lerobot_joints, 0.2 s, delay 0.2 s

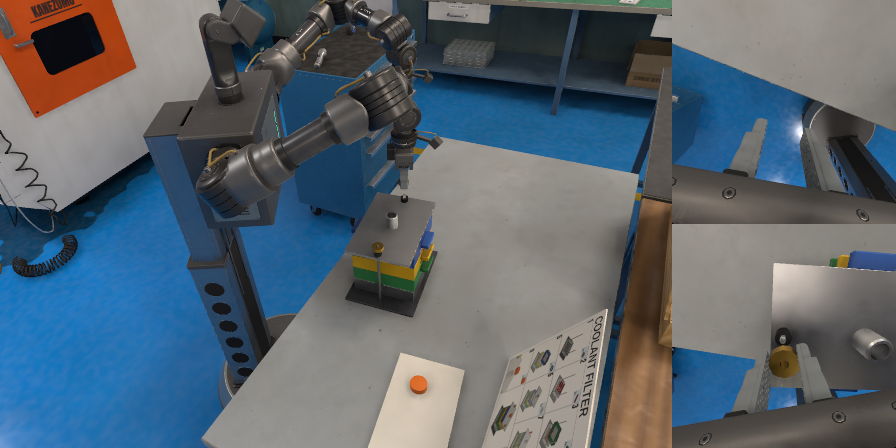R joints 117 -1 -111 98 -65 24 -165, 476 -2 268, 0 0 -100, -9 -100 0, 27. L joints 125 45 -126 108 -73 20 -52, 499 360 277, 0 0 -100, -35 -94 0, 35. Torso joints 795. Base. Camera 379 -1093 1041, -8 76 -64, 100 2 -9
{"right_j1.pos": 117.3, "right_j2.pos": -0.9, "right_j3.pos": -110.9, "right_j4.pos": 98.1, "right_j5.pos": -65.2, "right_j6.pos": 24.2, "right_j7.pos": -165.5, "right_grip.pos": 24, "left_j1.pos": 124.9, "left_j2.pos": 44.6, "left_j3.pos": -125.8, "left_j4.pos": 107.8, "left_j5.pos": -73.4, "left_j6.pos": 20.1, "left_j7.pos": -52.0, "left_grip.pos": 32, "t1.pos": 795.5, "forward.pos": 0.0, "left.pos": 0.0, "turn_left.pos": 0.0}

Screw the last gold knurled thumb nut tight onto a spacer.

{"right_j1.pos": 115.0, "right_j2.pos": -1.4, "right_j3.pos": -112.1, "right_j4.pos": 97.9, "right_j5.pos": -64.3, "right_j6.pos": 21.8, "right_j7.pos": -165.3, "right_grip.pos": 0, "left_j1.pos": 125.0, "left_j2.pos": 44.6, "left_j3.pos": -125.7, "left_j4.pos": 107.9, "left_j5.pos": -73.4, "left_j6.pos": 20.1, "left_j7.pos": -51.9, "left_grip.pos": 32, "t1.pos": 795.5, "forward.pos": 0.0, "left.pos": 0.0, "turn_left.pos": 0.0}
